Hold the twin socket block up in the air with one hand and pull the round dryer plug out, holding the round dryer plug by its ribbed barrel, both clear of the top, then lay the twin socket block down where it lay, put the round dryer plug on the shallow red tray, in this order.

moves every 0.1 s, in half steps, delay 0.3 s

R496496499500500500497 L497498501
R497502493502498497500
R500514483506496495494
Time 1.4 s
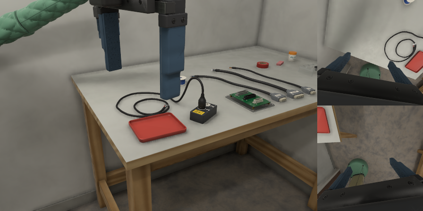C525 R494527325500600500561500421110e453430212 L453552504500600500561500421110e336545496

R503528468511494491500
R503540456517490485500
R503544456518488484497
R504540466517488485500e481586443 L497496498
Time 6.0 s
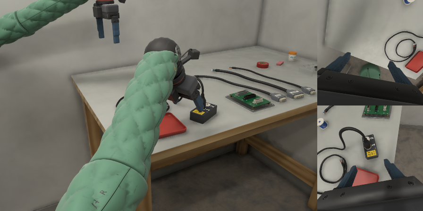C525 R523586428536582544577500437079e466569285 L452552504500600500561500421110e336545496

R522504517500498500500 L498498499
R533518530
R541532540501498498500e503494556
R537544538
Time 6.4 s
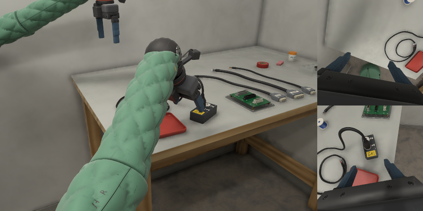C525 R525586430536582545578500437079e466568288 L452552504500600500561500421110e336545496

R529548532
R515544525
R512526515
R504512508
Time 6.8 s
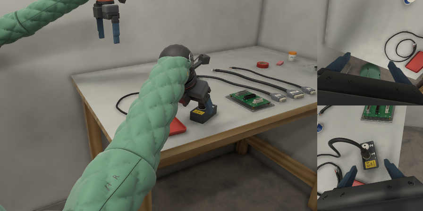C525 R533594437536582545578500438079e466568296 L453552504500600500561500421110e336545496

hold
hold
R499496497500500500460
R498496499500500500460
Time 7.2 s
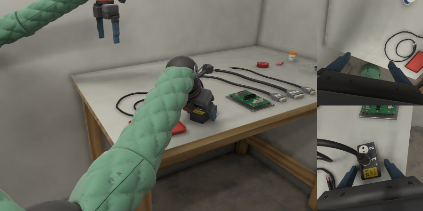C525 R535600440536582545578500438079e465569299 L452552504500600500561500421110e336545496

R498496499500500500460
R498496499500500500460
R498496499500500500460
R498496499500500500490
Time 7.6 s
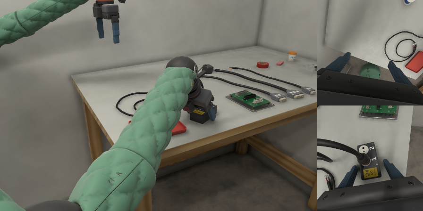C525 R535600440536582545578500438050e466569299 L452552504500600500561500421110e336545496

R498496499500500500490
R498496499500500500490
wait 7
R497496501
hold
hold
hold
R498486499501498498500 L501496491496498502490e516488498
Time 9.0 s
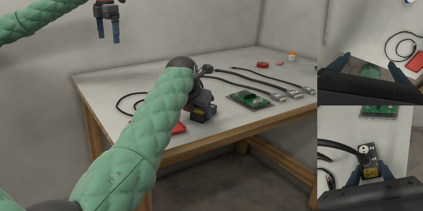C525 R535600440536582545578500438050e465569299 L453552504500600500561500421110e336545496

R496474499502496497500 L506494485491494503480e522478500
R493458500506492495500 L513488477484488506500e529470500
R489446502509488494500 L519486469477484509476e537464499
R483442503512486493500 L525482466472484510500e544460496
R475440505513484492500 L529478464469482510490e549460492
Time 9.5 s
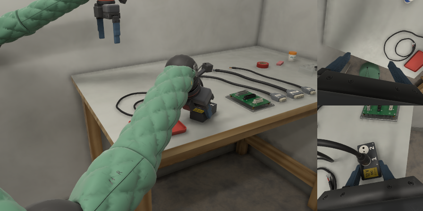C525 R534596440536580548580499440050e466568297 L454551501497600493565497424090e338542497

R467444506513484492500 L531474465469480510500e551462489
R461448507511484491500 L531474465469480510490e553466486
R456452508513484492500 L531474465469482510500e554470481
R451454508513484492500 L531474465469482510490e550468483
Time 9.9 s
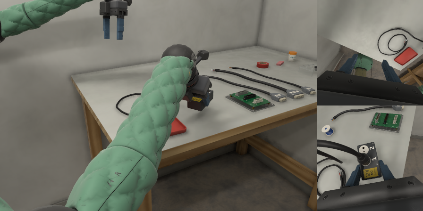C525 R531586441535575557586499448050e467567293 L460548495492596474573488433070e345534496

R447456507513484492500 L531474465470480511500e545462487
R441460508511484491500 L531474465470480511494e541458489
R437462510511484491500 L529476464469480510500e538460490
R432464512513484492500 L528480463469480510500e536464490
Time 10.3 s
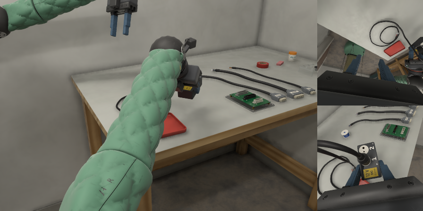C525 R521576443532567567591498458050e467568288 L467543488489587452583481447050e352528495

R427466511513484492500 L525486459469480510500e536480486
R426468510512484493500 L525488456469480510500e533504476
R423468510512484493500 L521496451468480512500
R426472510511486491500 L516502448469482510500
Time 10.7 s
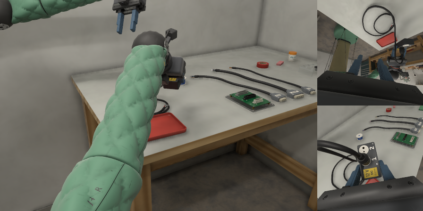C525 R508569445528559575595495469050e465570284 L473539480490573433591479464044e355521495

R427474511511486491500 L512508447472482510500
R433476510510486492500 L507510451474484509500
R444480508508488496500 L504510459478488507500
R463486504505492496500 L501508470485492504500
